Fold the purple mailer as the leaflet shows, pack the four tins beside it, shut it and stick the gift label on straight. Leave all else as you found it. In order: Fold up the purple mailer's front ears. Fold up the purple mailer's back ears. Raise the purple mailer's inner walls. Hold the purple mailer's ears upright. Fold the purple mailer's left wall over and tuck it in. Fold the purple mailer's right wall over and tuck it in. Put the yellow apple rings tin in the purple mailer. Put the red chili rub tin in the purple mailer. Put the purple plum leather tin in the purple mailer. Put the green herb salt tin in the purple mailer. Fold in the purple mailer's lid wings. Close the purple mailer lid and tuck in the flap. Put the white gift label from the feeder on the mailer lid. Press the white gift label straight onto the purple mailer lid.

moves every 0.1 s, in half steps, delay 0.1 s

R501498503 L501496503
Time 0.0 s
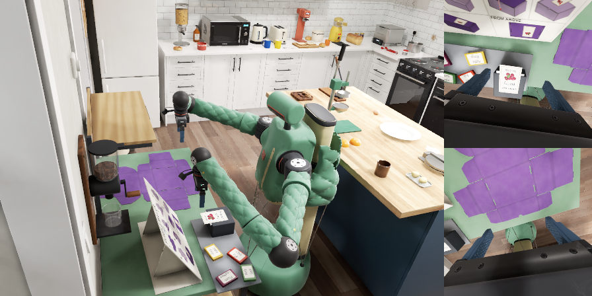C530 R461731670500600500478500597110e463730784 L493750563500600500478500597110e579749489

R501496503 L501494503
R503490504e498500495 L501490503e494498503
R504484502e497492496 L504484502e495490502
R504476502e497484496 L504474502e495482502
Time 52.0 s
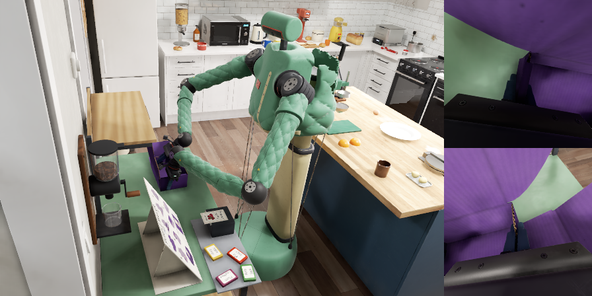C530 R423785685425561474467500595002e461714819 L446794636476597491466500594010e554732558

L505538496
L505536496
L502536496
L502538496
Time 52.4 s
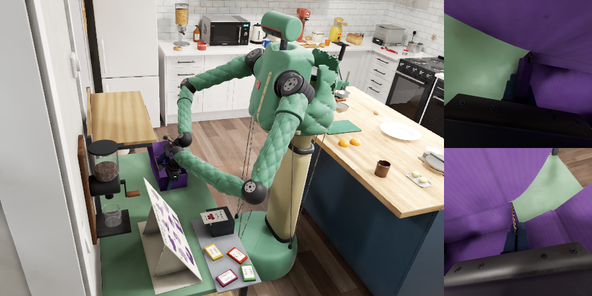C530 R423785685425561474467500595002e461714819 L447795636477597491467501594010e554733558

hold
L502538496
hold
hold
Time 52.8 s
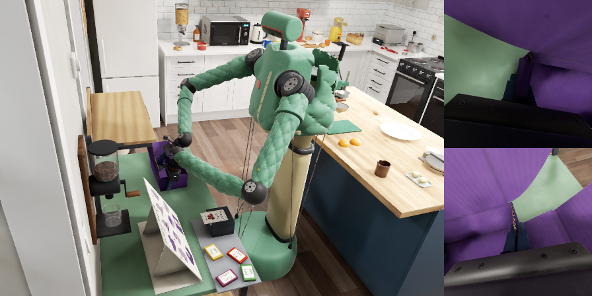C530 R423785685425561474467500595002e461714819 L447795636477597492467500594010e554733559

R501498498500500500500
hold
hold
hold
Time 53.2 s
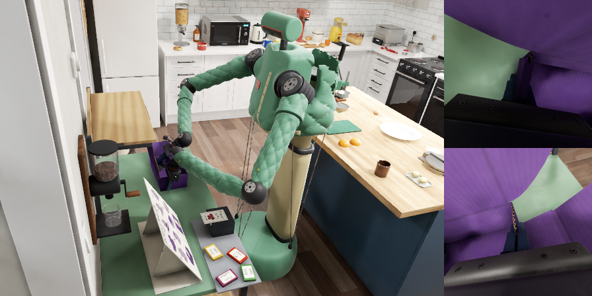C530 R423785685425562475468500595002e461714819 L447795636478597492467500594010e554733558

R503498499500500500500
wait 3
R503498499500500500518 L502530496
L502522496
L502514496
R504496500499500502500 L500508496
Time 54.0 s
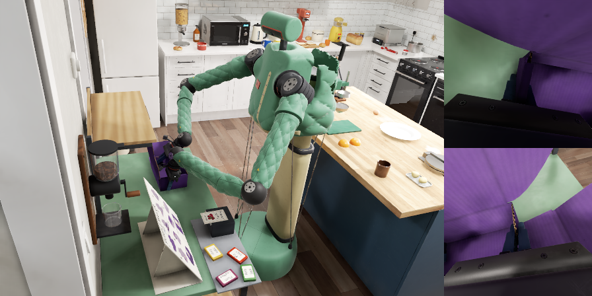C530 R423785685426562475468500595015e461714819 L447795636478597492467501594010e554733558

R512488504496498507500 L500506496
R523476508
R539452516499498502500
R547432523502500492497e495468527
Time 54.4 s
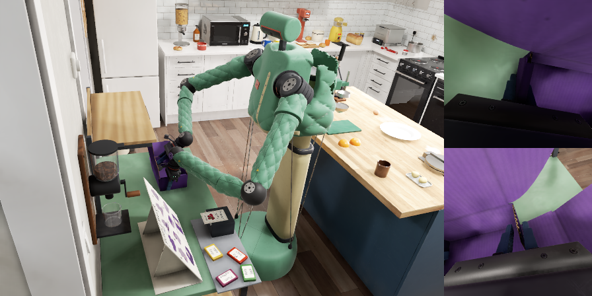C530 R425783686425560473467500594020e462714821 L446795636477597492467500595010e554733558

R536438526504498480500e488452527
R520456526507496470500e484444526
R510468524508494464497
R507472524509494462495
